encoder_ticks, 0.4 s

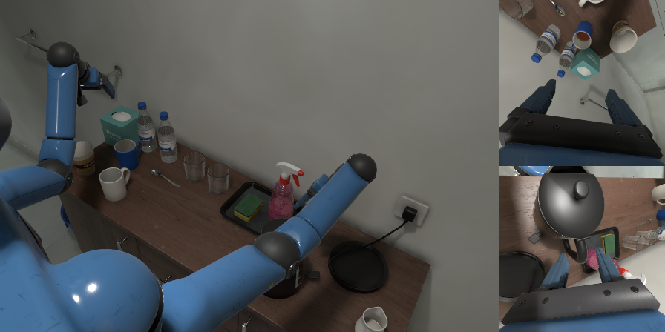R joints 9 61 40 28 -110 -2, 704 -212 224, -10 46 -88, 0 89 46, 52. L joints 29 48 95 0 -110 6, 634 527 364, 48 27 -84, -57 82 -6, 94. Torso joints 671. Camera -27 -468 1059, 63 39 -67, 55 -83 4
2147,2746,2508,2363,793,2025,52,2382,2594,3132,2048,796,2120,94,671

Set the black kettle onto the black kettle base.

2121,2717,2469,2351,864,2011,39,2382,2594,3132,2048,795,2120,94,671
